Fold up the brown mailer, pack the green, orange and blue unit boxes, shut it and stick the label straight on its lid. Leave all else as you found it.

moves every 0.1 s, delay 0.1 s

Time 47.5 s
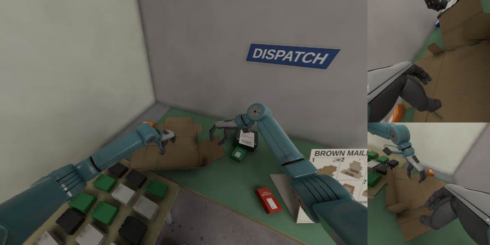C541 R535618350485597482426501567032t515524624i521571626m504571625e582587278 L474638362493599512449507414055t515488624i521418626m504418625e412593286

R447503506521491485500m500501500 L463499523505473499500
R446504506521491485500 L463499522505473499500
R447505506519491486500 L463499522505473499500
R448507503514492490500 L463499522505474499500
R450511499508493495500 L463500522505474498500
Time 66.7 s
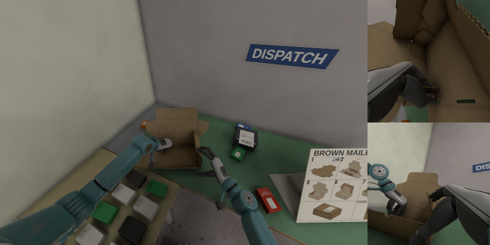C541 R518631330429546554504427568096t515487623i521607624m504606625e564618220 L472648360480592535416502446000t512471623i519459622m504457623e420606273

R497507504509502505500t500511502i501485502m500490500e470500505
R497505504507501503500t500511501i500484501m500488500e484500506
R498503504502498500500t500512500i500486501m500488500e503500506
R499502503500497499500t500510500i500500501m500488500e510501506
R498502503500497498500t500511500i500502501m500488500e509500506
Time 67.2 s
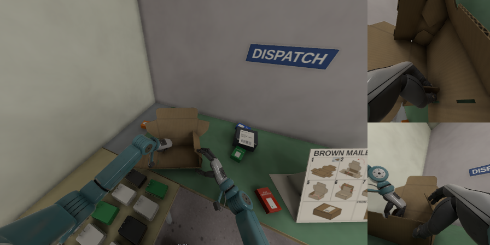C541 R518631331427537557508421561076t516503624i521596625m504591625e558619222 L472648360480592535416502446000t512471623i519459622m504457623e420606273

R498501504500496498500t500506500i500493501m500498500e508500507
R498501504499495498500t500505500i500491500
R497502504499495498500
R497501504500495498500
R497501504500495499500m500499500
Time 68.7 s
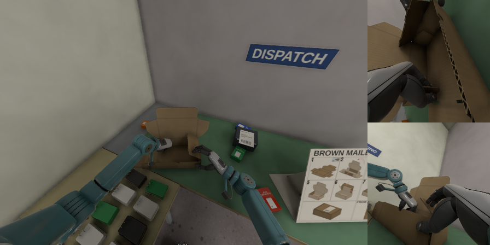C541 R515632334418548532477422558054t516514625i521582625m504584625e572616239 L472648360480592535416502446000t512471623i519459622m504457623e420606273

R497503503494496494500
R498503502
R499503502498499498500
R499503502499499499500
hold
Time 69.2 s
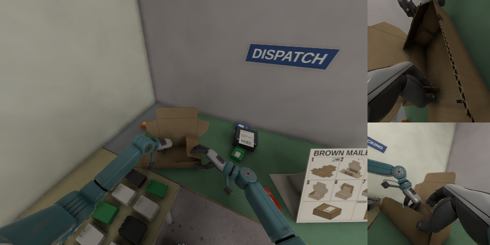C541 R514632335420554527471426561053t516515625i521582625m504584625e576614241 L472648360480592535416502446000t512471623i519459622m504457623e420606273

hold
R498503504490498497500
R497503507481497494500
R498503509478497493500
R498504509478498493500e525480528
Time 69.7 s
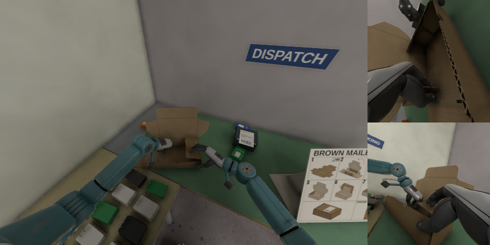C541 R513633336423563512464443574053t516515625i521582625m505584625e583610248 L472648360480592535416502446000t512471623i519459622m504457623e420606273

R499504508478500493500
R499504508478502493500
R500504507478503493500t499506499i500496500m499495500
R501504506479502492500t499507499i500495500m499495500
R502504505483496491500t500508499i500494500m499494500
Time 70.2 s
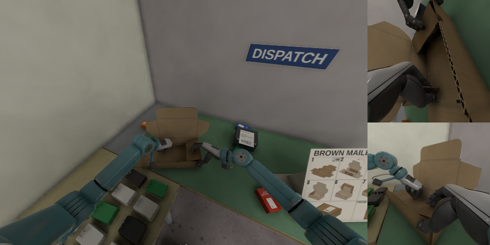C541 R513635338432572486460480590048t516517624i521579625m505582625e591600261 L472648360480592535416502446000t512471623i519459622m504457623e420606273

R503503503487489490500
R503501501492483490500t499503500m500495500
R503499500496480491500m500495500
R503499499499479492500t499500500
R503499499502479491500m499495500
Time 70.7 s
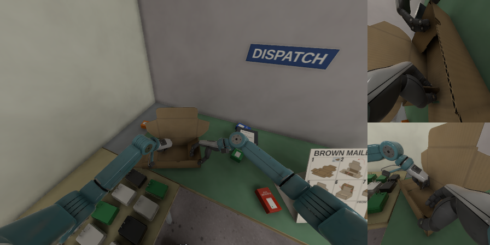C541 R516635337454579460434499575042t516521624i521576625m505579625e585591275 L472648360480592535416502446000t512471623i519459622m504457623e420606273

R502500499504480491500
R501500499507481491500t499500500
R500500501509481491500i500501500
R500501503510482491500t499500500
R500501507510482492500
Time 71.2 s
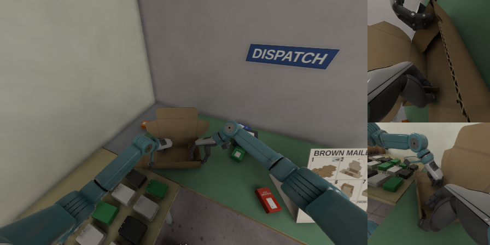C541 R517635336483590461412503548042t515520624i521576625m504578626e579584282 L472648360480592535416502446000t512471623i519459622m504457623e420606273

R501502511511483492500
R500502513512483493500
R500502513513483493500t500496500i500501500m500501500
R501503514514484495500t500494500i500504500m500504500
R501505514515485497500t500494500m500505500
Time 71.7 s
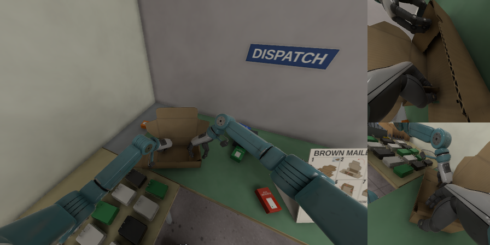C541 R518636343504598482402507519046t515517624i521578625m505579626e572579287 L472648360480592535416502446000t512471623i519459622m504457623e420606273

R501505514517486498500
R501506513518488499500
R502507510519491500500m499499499e517507492
R503508507521494501500
R502509504521495502500m499498500
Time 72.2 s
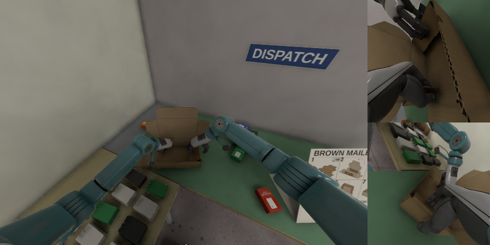C541 R519638349505598518400505501053t515513624i521582625m504582625e578582284 L472648360480592535416502447000t512471623i519459622m504457623e420606273

R502510504521497503500i500498500m500499500
R502511505522498503500
R502513505522498503500i500497500
R502517507519498503500
R503519508514499502500
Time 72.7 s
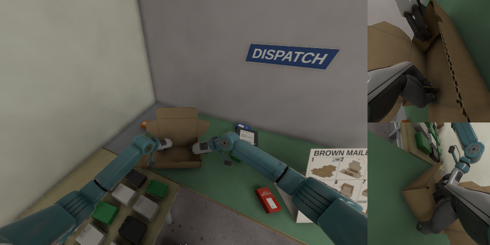C541 R520643353498584554400500496053t515513624i521581625m504581625e586591274 L472648360480592535416502447000t512471623i519459622m504457623e420606273

R502514506508501501500
Ri499497500
R500502502500500500500
hold
hold
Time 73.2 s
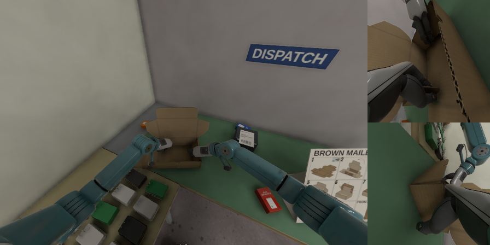C541 R520646354497580560400500496052t515513624i521580625m504581625e586593272 L472648360480592535416502446000t512471623i519459622m504457623e420606273

Rt501508500i501500500m500493500
Rt502521501m500489503
Rt503524499i500495500m500480493
Rt503525497i500487501m500480493
Rt503519496m501483493
Rt502518495
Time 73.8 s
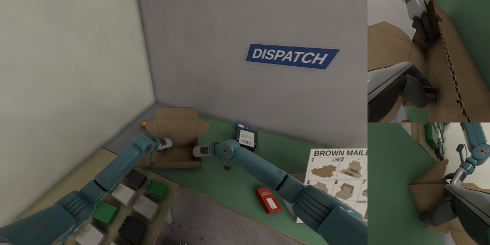C541 R520646354498580560400500497016t518537624i521573626m504563621e586593272 L472648360480592535416502446000t512471623i519459622m504457623e420606273

Rt503525491
Rt503531486
Rt502531486
Rt502531484
Rt501530484
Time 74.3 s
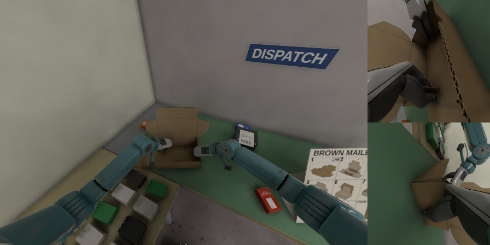C541 R521646355499580560400501497006t518545623i521568626m504563622e586592272 L471648360480592535416502446000t512471623i519459622m504457623e420606273

hold
R494500501501500501500 L498512500
R493499503508500501500 L499507501
R493498504514499502500 L500502501500500500500
R495498502511499502500 L501501501
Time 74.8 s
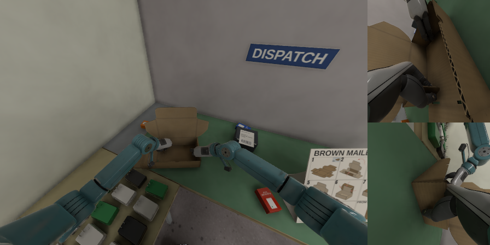C541 R521645355498575567400500497006t519546623i521568626m505564623e587594270 L471648360480592535416502446000t513471623i519458622m504457623e420606273

R497500500
R497501501504499501500
hold
R497501500 Lt502484496i501508496m500501499
R497502500t496503498m500492497
R495507500t499501499m500497499
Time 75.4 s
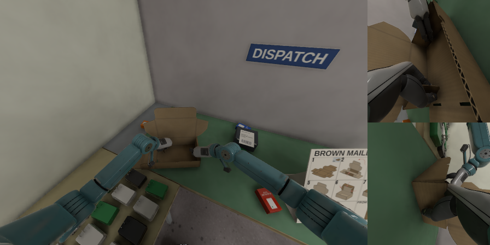C541 R521645356499574568400501497005t520546623i521568626m505565623e587594270 L472647360480591535416502446000t513471623i519458622m504457623e420606273

R494511500t500500499i500501500m500501500
R497514500t500502499i500502500 L501502500
R498516499t500503499i500503500m500504501
Rt500503499i500503500m500504501
R500515499t499498499i500505500m500507501
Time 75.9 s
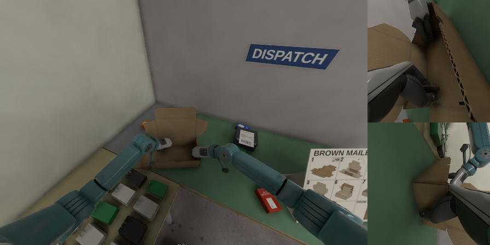C541 R519646356498573569400499497015t519538625i521570626m505566623e586595271 L471648361480591535416502446000t513471624i519458622m504457623e420606274

Rt498485499i500508499m500512501
Rt496482498i500504499
Rt496483498i500500499m499505501
Rt498494500i500496500m499500501
Rt499500501i500496500m499498501
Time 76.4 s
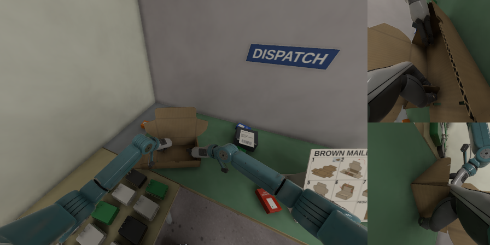C541 R518647356497573568400499497042t515520623i521575625m504578625e585595271 L472648360480592535416502446000t513471624i519458622m504457623e420606274

Rm500496500
Rm500496500
R504511499m500496500
R504504503504498499500
R503496507503497500500
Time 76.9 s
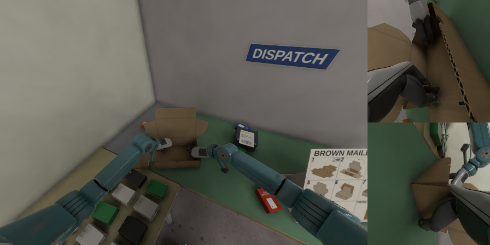C541 R519646356498573568400500497036t515521624i521572625m504573625e585594271 L472648360480592535416502446000t513471624i519458622m504457623e420606273

R503496505496497500500
R501499499489499500500
R499500498491500500500
R500501499496500500500
hold
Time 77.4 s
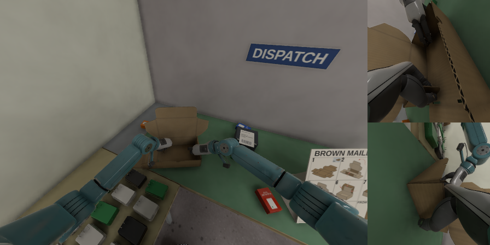C541 R519645356496580560400500494036t515521624i521572625m504572625e584591274 L472648360480592535416502446000t513471624i519458622m504457623e420606273

hold
Rt501508500i500493500m500493500
Rt502522498i500486498m500484496
Rt503523498i500480494m501481492 Lt501484495m500501500
Rt503520497i499480493m501481491
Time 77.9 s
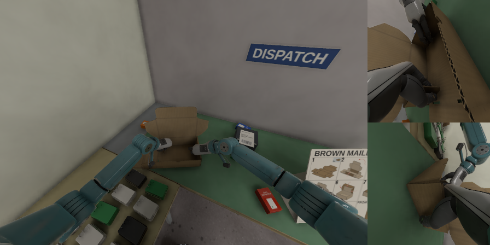C541 R520646356496580559400500494008t517536624i521559623m504558622e584591274 L472648360480592535416502446000t513471624i519458622m504457623e420606273

Rt503522494i499481491m501483489
Rt504530489i498482490m501483488
Rt503533486i498482490m501483488
Rt502535485m501484488
Ri495483490
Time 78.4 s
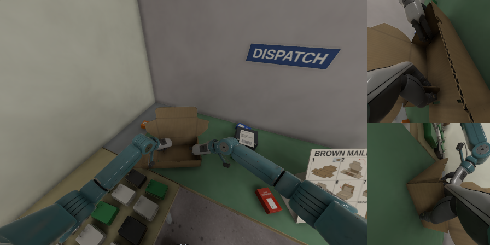C541 R519646356497580559400500494003t517536626i522554622m504554619e584591274 L472648360480592535416502446000t512471623i519458622m504457624e420606273

hold
hold
R499501502508500501500
R499502504515500501500
R499501503512499501500
hold
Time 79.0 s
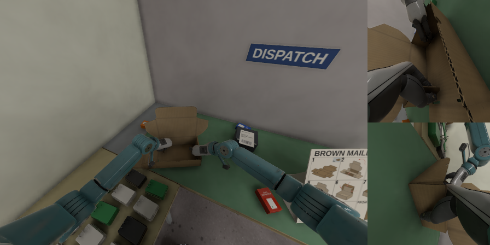C541 R519646358497572569400501495003t517536626i522553621m504554620e585593272 L471648360480592535416502446000t512471623i519458622m504457624e420606273

hold
hold
R502505500t501527490i498487493m501488492
R504510501t500509498i499495498m500496498
R505513501501500501500t501500500i501500500m501500500
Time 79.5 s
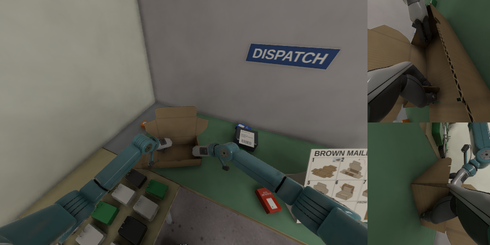C541 R520646358496571570400500494004t515535626i520553621m501554620e585593272 L472648360480592535416502446000t512471623i519459622m504457624e420606273

R504514500t502499499i502502500m502501500
R504514499t501499499i501503500m500502500
Rt501499499i500503500m500503500
Rt501495500i500507502m501507502
Rt500486499i500516504m501515504
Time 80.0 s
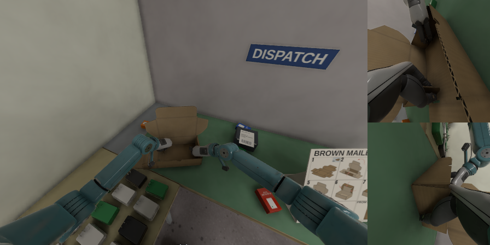C541 R520647359496572569400500495012t517531625i522558622m504558620e585594272 L472648360480592535416502446000t512471623i519459622m504456624e421606274

Rt499488499i500516503m500515504
Rt499494499m500510503
Ri499506501m500503502
Rt499501500i499504501
L501501500500502500500t501488497i501506498
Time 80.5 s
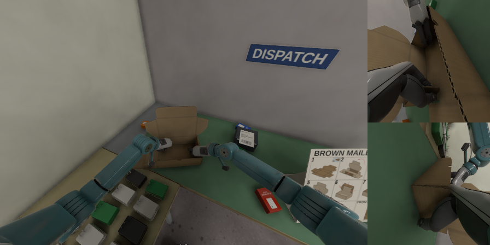C541 R520647359496573569400499495037t516521624i521575625m504572625e585593272 L472648360480592535416502446000t512471623i519459622m504456624e420606274

L501498498500510502500t500496499i500502499
Rt500501500i500499500 L501494497500519504500t500501500i499500500m500499500
L500492496500524504500t500501500i498500500m500498500
Ri501499500 L500491496499524504500t500501500i499499500m500497500
L499491496499524505500t500501499i500498500m500497500
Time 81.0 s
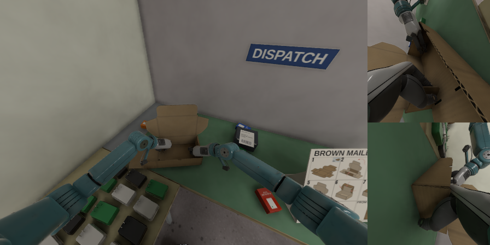C541 R520647359495572569400499494037t515522625i521575626m504572625e585593272 L472645358487591540403496476003t512474624i519456623m504455624e413601278

Ri501499500 L499491496500524505500t500504499i499489502m499492500
L499491497500524504500t502509500i499476502m499482501
Ri501498500 L501491498500522504500t503510501i501471501m500485501
L507495502499514503500t503509501i502481500m501484502
L513499508t502505500i502492500
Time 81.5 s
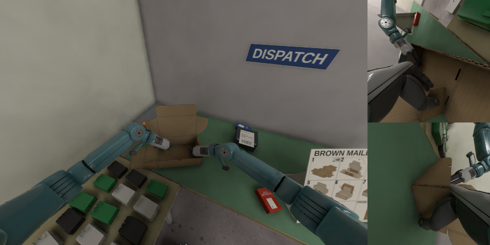C541 R520647359495572569400499494036t515522625i521574626m504572625e585593272 L473640357496590544402489515036t515486624i519432625m504437625e411594285

R504512499 L515501512500499499500t501502500i502499501
L514501514501495498500
L511500516500494498500t499499500
L509500517500494498500t499498500
L506500512t498497500
